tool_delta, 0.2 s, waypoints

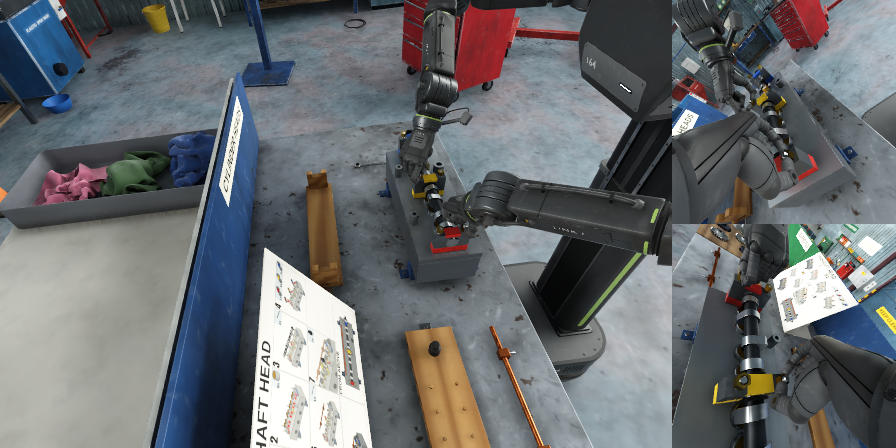R 149 594 690, 1 100 2, -54 3 -84, 3, tips 14 28 89, 15 51 92, 6 37 53, -8 34 48, -18 33 44. L 214 593 516, 0 100 -1, 19 -1 -98, 3, tips 15 -28 90, 15 -50 91, 6 -37 54, -8 -33 49, -18 -34 44. Base. Camera 773, -6 73 68, 100 9 0

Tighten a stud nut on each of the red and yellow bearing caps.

R500501499497501567497t501506498i502489494m500501499r500500500l500501500 L501498500501500567497t501493497i502509496m500499499r500499500l500500500 B500500500
